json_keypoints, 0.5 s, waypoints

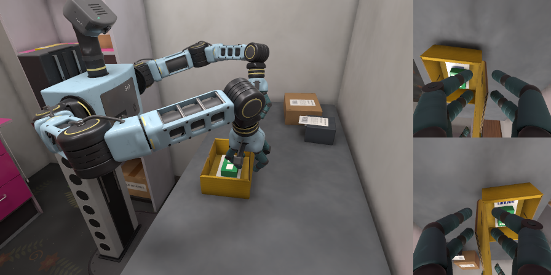R 571 -148 951, 3 34 -94, -99 11 1, 28, tips 18 -22 131, 19 22 131, -19 21 131, -19 -22 131. L 567 145 951, 4 -34 -94, 99 14 -1, 27, tips 19 22 131, 19 -22 131, -19 -22 131, -19 22 131. Base. Camera 621 -690 1342, -25 83 -50, 97 25 -7
{"right": {"points": [567.9, -189.3, 1063.7, 594.8, -150.9, 950.7, 547.3, -145.8, 951.2], "thumb": [18.2, -22.1, 131.0], "index": [18.6, 21.9, 130.9], "middle": [-18.6, 21.5, 131.0], "ring": [-18.6, -21.8, 131.1]}, "left": {"points": [562.2, 185.7, 1064.0, 590.4, 148.6, 950.9, 543.4, 142.0, 951.2], "thumb": [18.6, 21.9, 131.0], "index": [18.6, -21.7, 131.2], "middle": [-18.6, -21.6, 131.1], "ring": [-18.6, 21.6, 131.1]}, "base": [0.0, 0.0, 0.000]}

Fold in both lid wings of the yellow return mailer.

{"right": {"points": [569.2, -189.5, 1064.0, 585.7, -149.6, 951.1, 556.7, -147.2, 951.5], "thumb": [18.1, -11.8, 131.0], "index": [18.6, 13.4, 130.9], "middle": [-18.6, 11.7, 131.0], "ring": [-18.6, -12.0, 131.1]}, "left": {"points": [564.5, 185.7, 1063.8, 581.6, 146.6, 950.8, 553.5, 143.7, 951.0], "thumb": [18.6, 11.7, 131.1], "index": [18.6, -11.9, 131.2], "middle": [-18.6, -11.9, 131.1], "ring": [-18.6, 11.8, 131.1]}}
